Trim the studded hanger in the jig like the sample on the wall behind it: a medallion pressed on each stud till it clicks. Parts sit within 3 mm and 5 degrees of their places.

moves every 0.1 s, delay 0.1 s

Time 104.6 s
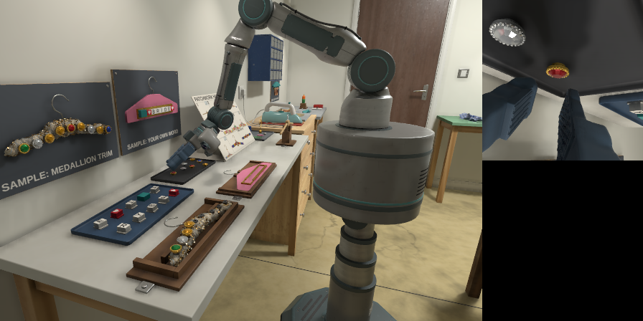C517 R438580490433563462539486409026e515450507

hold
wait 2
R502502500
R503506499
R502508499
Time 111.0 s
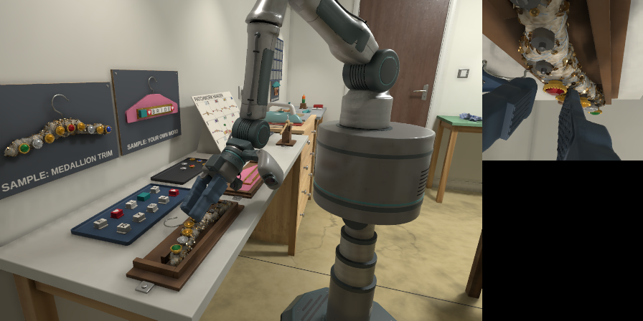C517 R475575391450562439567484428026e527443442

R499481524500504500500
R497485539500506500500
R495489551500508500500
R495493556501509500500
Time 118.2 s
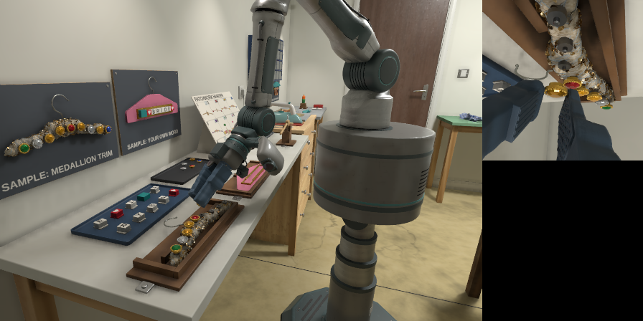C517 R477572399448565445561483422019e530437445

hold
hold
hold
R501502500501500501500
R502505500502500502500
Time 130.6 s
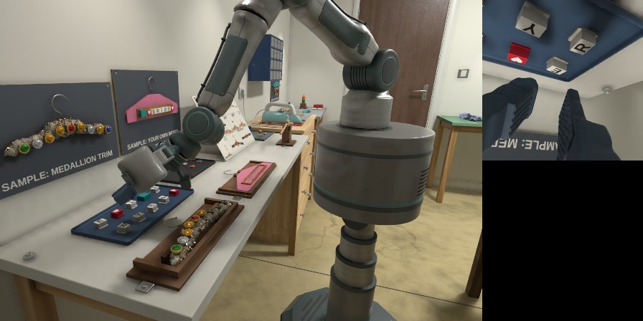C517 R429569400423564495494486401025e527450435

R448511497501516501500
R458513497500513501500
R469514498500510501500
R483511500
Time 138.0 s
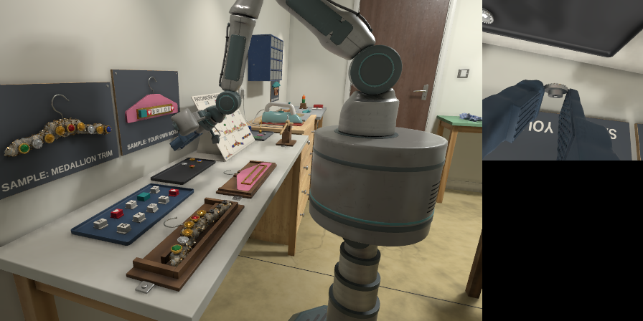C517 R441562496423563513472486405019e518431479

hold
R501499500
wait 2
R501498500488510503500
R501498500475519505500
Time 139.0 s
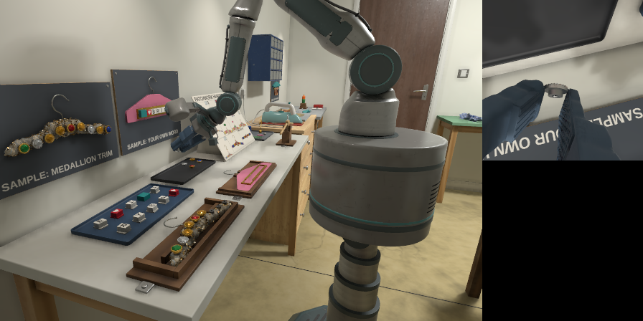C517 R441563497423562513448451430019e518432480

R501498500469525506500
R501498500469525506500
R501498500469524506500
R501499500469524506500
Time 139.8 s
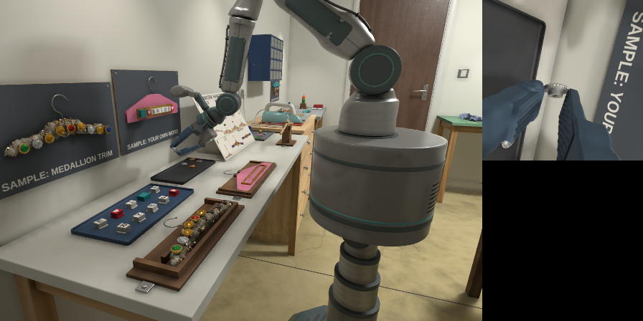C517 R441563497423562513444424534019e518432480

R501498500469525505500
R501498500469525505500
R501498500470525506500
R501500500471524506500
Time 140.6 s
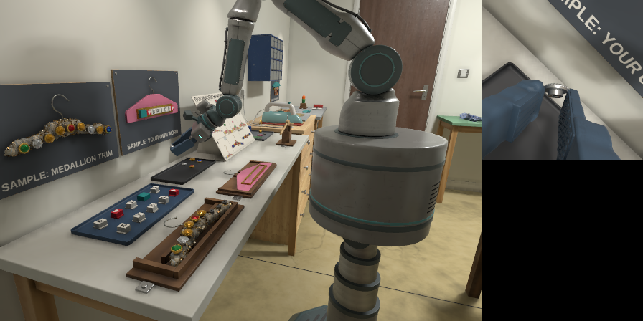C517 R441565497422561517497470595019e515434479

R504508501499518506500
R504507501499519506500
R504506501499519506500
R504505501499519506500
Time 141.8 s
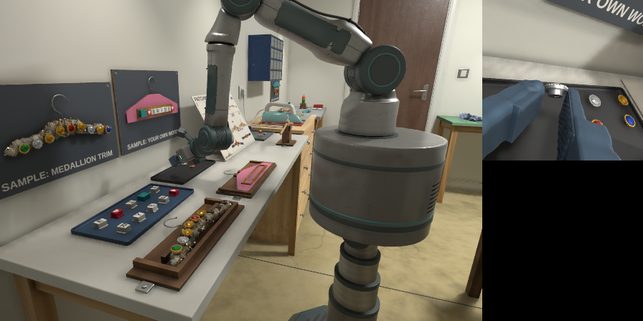C517 R445574497444545569571482569019e501452453

R506506500499519506500
R506506499499519506500
R505507499499519506500
R506509499500518506500
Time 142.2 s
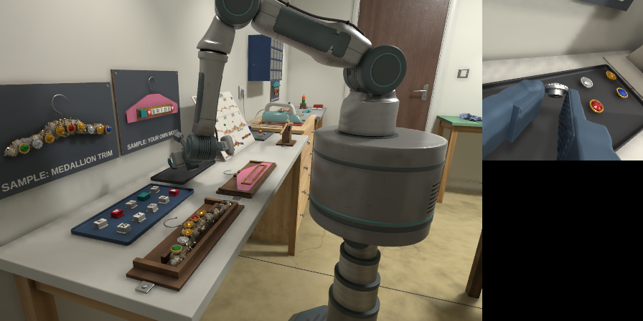C517 R447577497461542582588490547019e499459447

R505510499500515505500
R505509500499512504500
R504507501499507502500
R502504500500503501500
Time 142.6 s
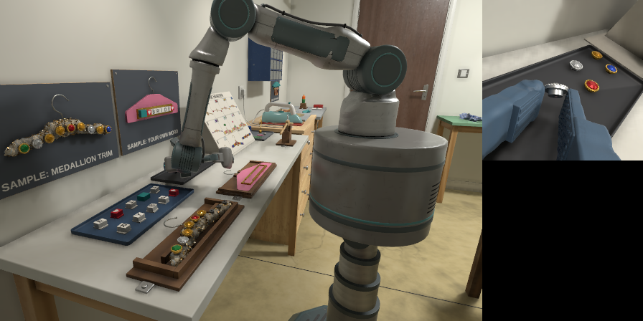C517 R448582497477541588596497527019e496466444

R501502500500501500500
hold
hold
hold
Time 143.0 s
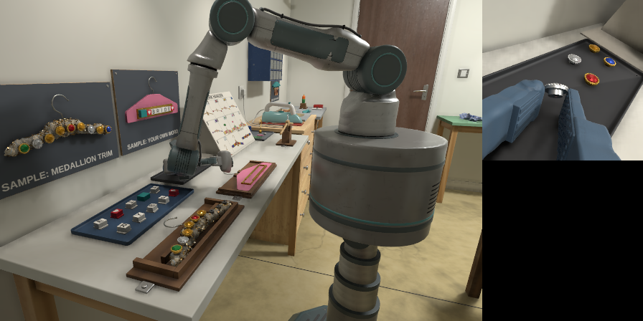C517 R448583497479541589597498524019e496468444

R502498500500500500506
hold
hold
R501499500
hold
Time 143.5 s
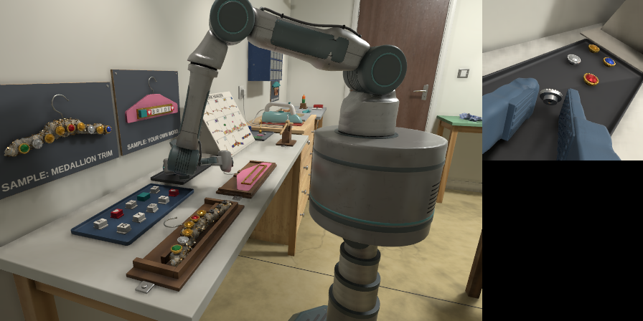C517 R449583497480541589597497524025e496468444

hold
hold
hold
R501494500
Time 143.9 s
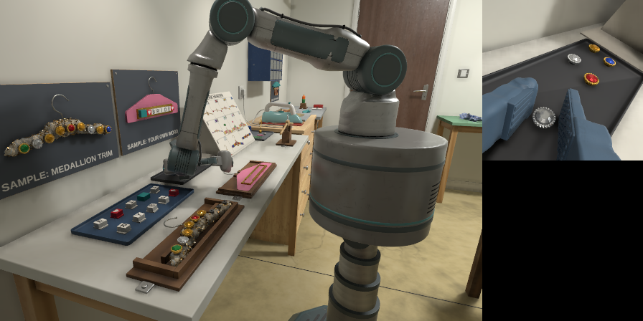C517 R448583497480541589597497524025e496468444

R501487500
R501481500500497500500
R500481501500493498500
R498483501501489497500
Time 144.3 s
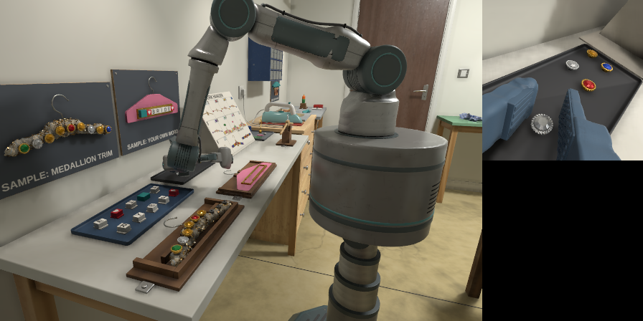C517 R448580497478541589597497525025e497465444

R497487501501485495500
R497489501501482494500
R497490501501480494500
R497491501501480494500
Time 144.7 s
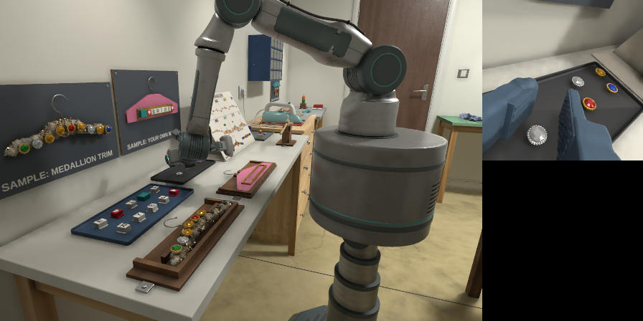C517 R447574497464542583590491543025e500457446

R496492501501481494500
R496493501501481494500
R497493500501481494500
R498493500501481494500
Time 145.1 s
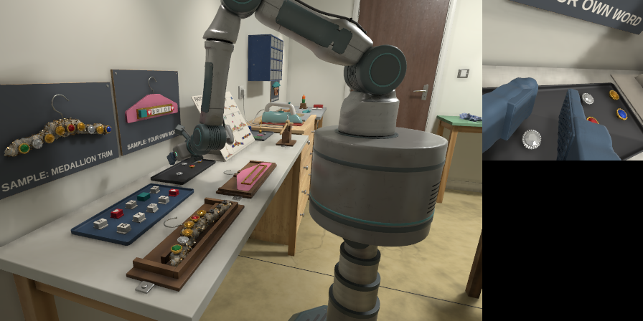C517 R445572497446545571573483566025e502450452

R498493500501481494500
R497494500501481494500
R497494500500480494500
R498493500500480495500
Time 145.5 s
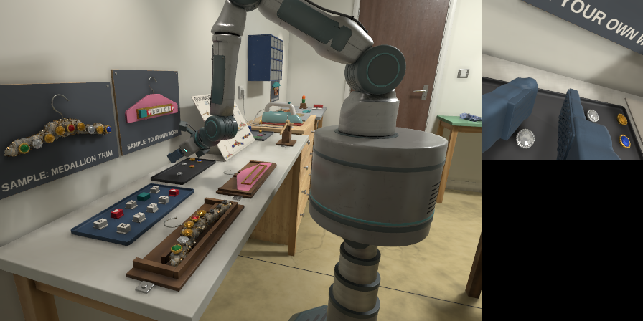C517 R444569497433549556551476583025e505444460

R499493500501481494500
R498493499501481494500
R498493499501481494500
R499493500500481495500
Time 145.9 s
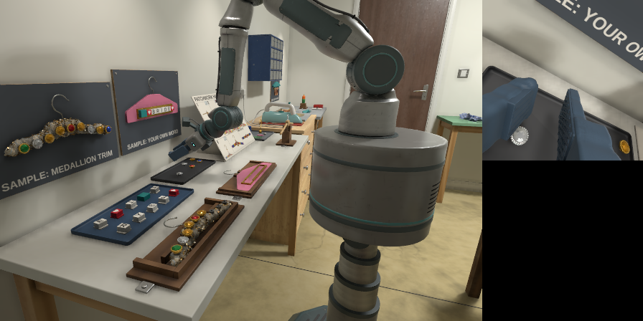C517 R442567497425555537524472593025e510439470

R499492499500482495500
R499491499500485495500
R500490499501489496500
R500492500507488497500
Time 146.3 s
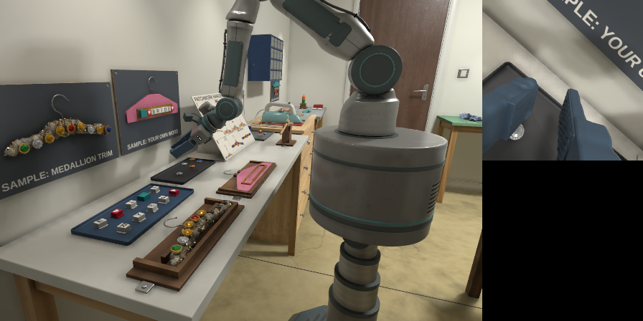C517 R442565497423561518499470595025e516434478

R501495500518482496500
R501498500527477495500
R501498500531475495500
R501499500531475495500
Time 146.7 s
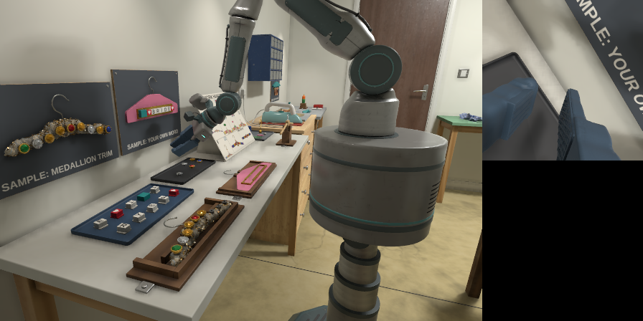C517 R441563497423563513475451583025e518432480

R502499500531475495500
R502499500531475495500
R502498500531475495500
R501498500531475495500
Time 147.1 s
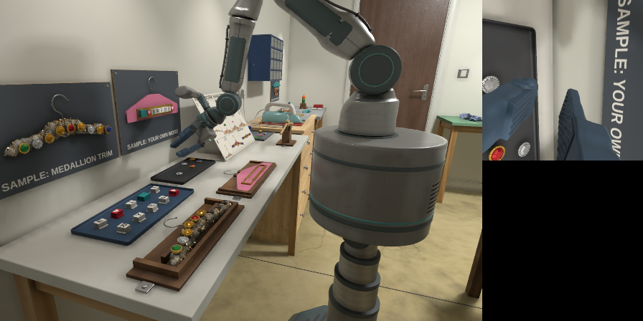C517 R441563497423562513447426541025e518432480

R501498500531476495500
R501499500531476494500
R501499500531475494500
R501498500531475495500
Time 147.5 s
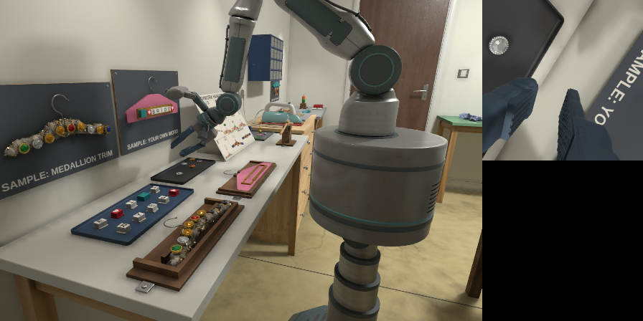C517 R441563497423562514436424486025e518432480

R502498500531475495500
R502499500531475494500
R501499500531475494500
R501498500531475495500
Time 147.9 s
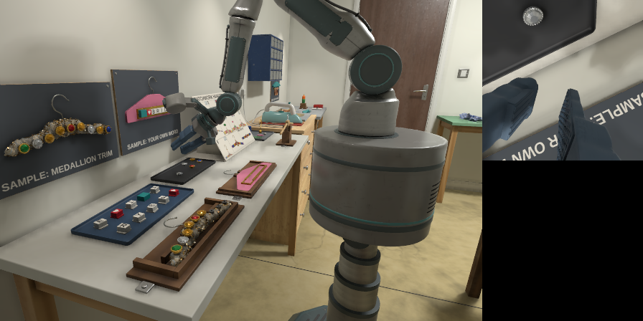C517 R441563497423562514445447435025e518432480

R501498500531475495500
R502498500524480495500
R501499500512490497500
hold
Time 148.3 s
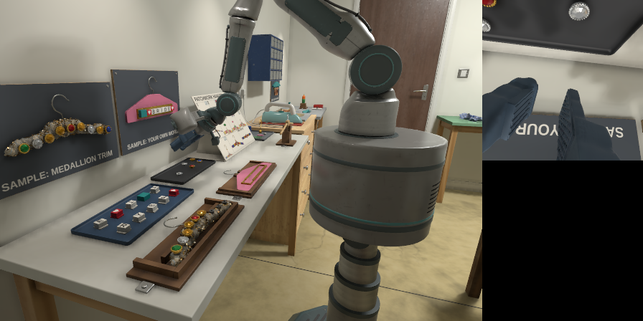C517 R441563497423562513470483406025e518432480

R501499500500500500500
hold
R502498500
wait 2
R505499498
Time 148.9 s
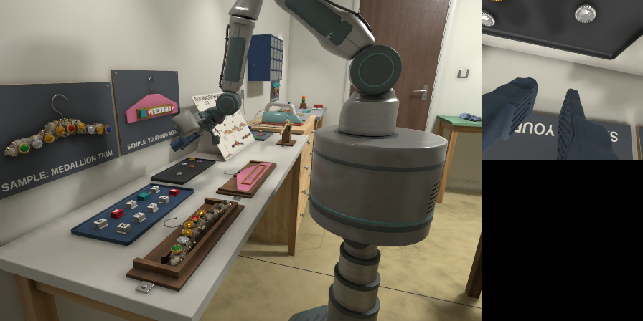C517 R441563497423563513473486405025e518432480

R510501495
R518506491
R523512489
R523516489
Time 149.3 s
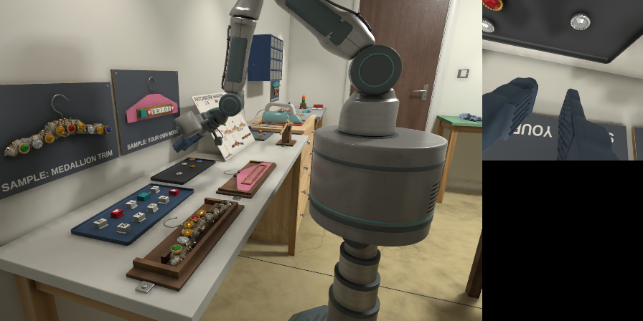C517 R445564495423563513472486405025e517432480

R519516492
R512512495
R506506498
R502502499
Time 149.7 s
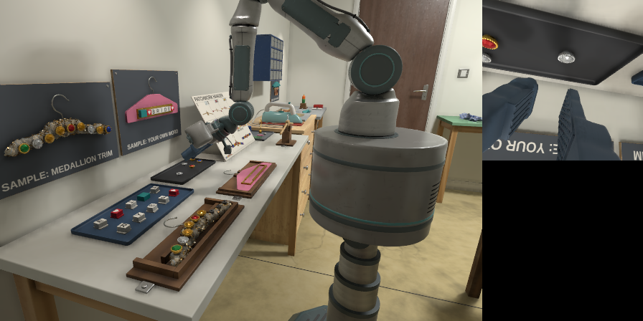C517 R452571491423562513472486405025e514436479

hold
hold
hold
R498499500500498500500
R494501500500496499500
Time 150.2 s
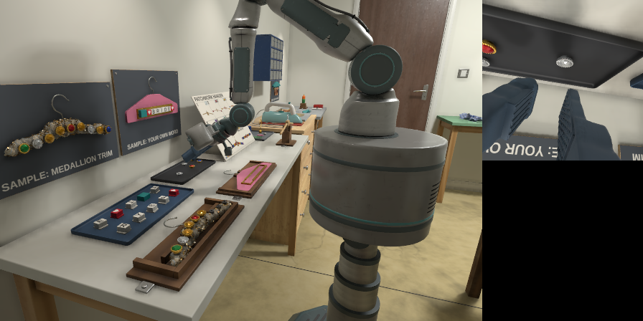C517 R452572491423563513472486405025e513437479

R488507500500493498500
R483513498499491498500
R483516498499491497500
R486516498499492497500
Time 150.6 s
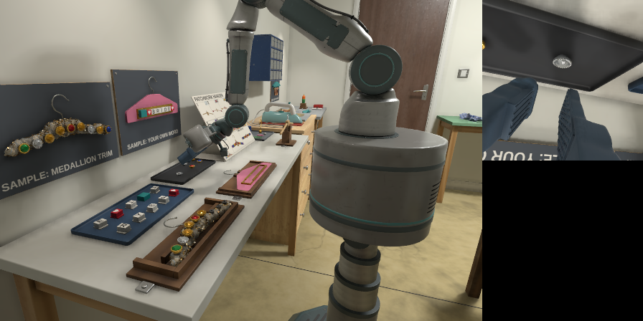C517 R447575491424564506480486403025e512440482

R492511499
R497506500500498500500
hold
R501499500
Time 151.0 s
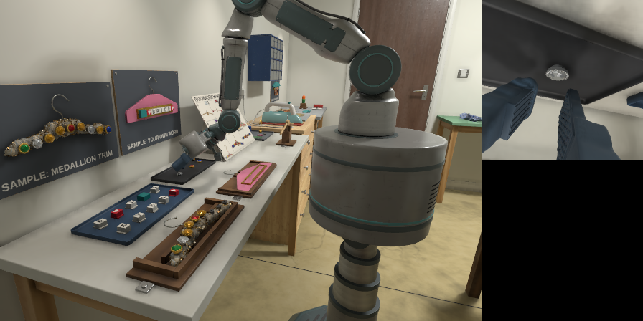C517 R443580490425566500487486402025e510444484

hold
hold
R501501499
R501504499
R501507499
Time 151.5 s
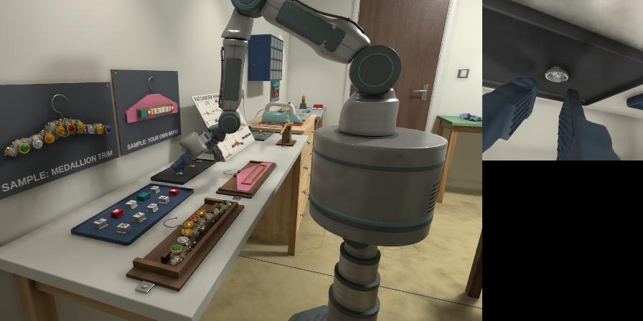C517 R443581490425566500487486402025e509445484

R501507500
R502505500
R502503500
hold
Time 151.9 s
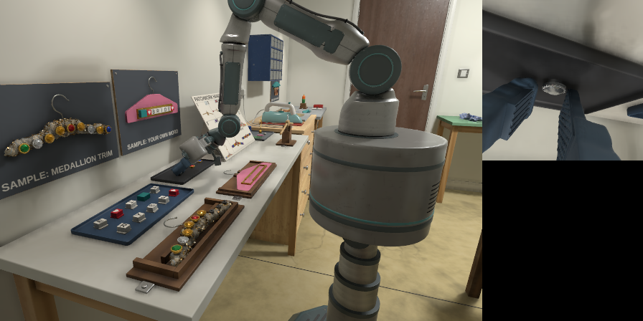C517 R443584490425566500487486402025e508448485

hold
R501498500500500500475
hold
hold
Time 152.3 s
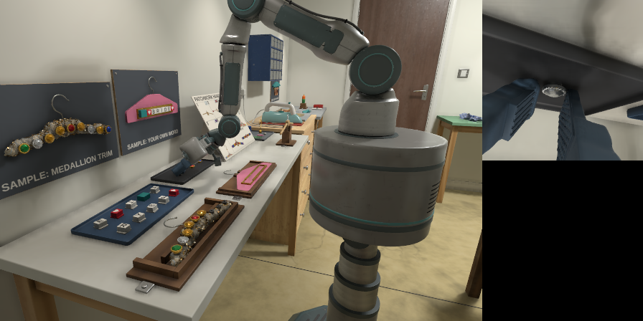C517 R443584490425566500487486402020e508448485

hold
R501497500
R501491500
R502483498
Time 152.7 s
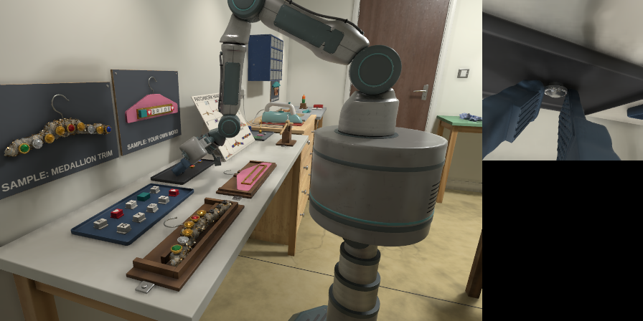C517 R443584490425566500487486402019e508448485

R505478491500499500500
R508477481500497500500
R514479467499495500500
R519481455499494500500
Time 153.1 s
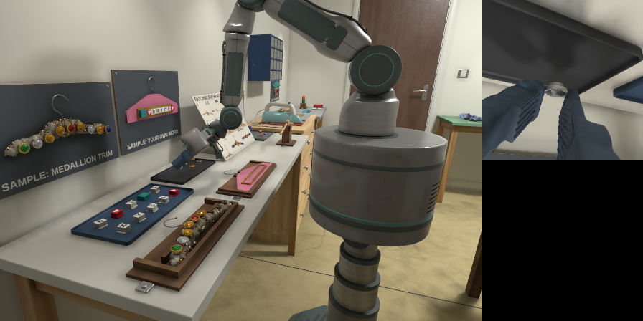C517 R445576485425566499490486401019e511441481

R522485448499493500500
R522488446500493500500
R523491447499493500500
R523492447499493500500
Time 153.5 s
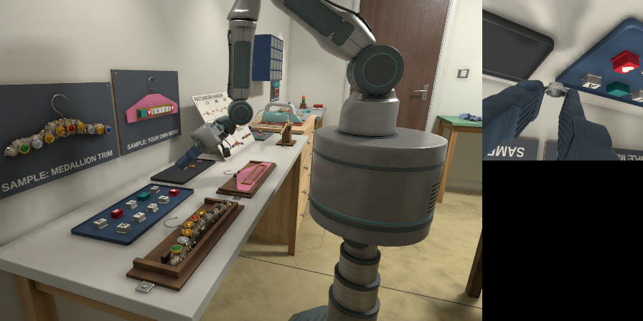C517 R453570464426567492498486401019e514434470

R524494447499493501500
R524495446499492501500
R525497446499492500500
R525497447499493500500
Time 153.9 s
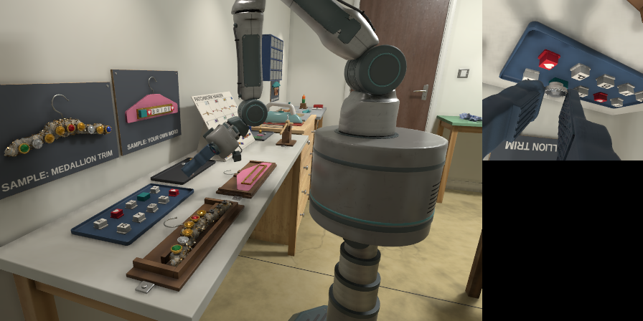C517 R462568443427566484508485402019e515431455

R526499448499493500500
R526500448499493500500
R526502448499493500500
R526504449499493500500
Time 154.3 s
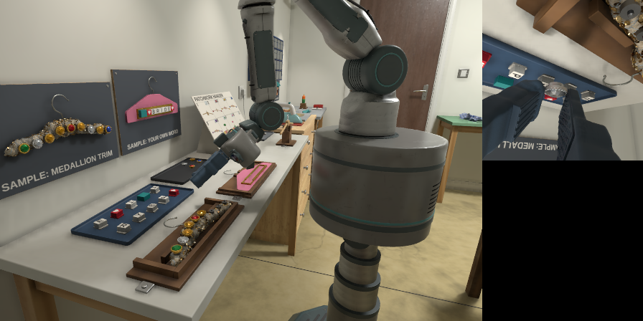C517 R473568421429566477517484403019e517431438

R522506457499494500500
R517507468499495500500
R510507482
R506505492500498500500
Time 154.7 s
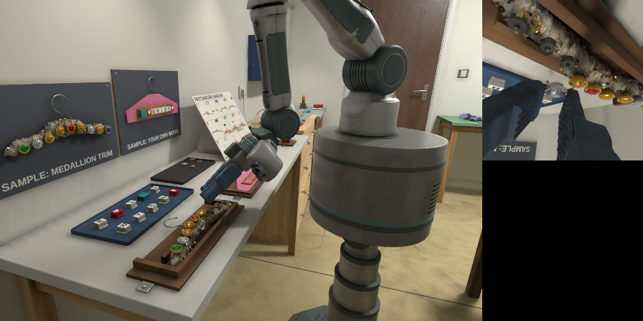C517 R481572405431566471524483404019e520434423

R502502498
hold
hold
hold
R503502500499500501500
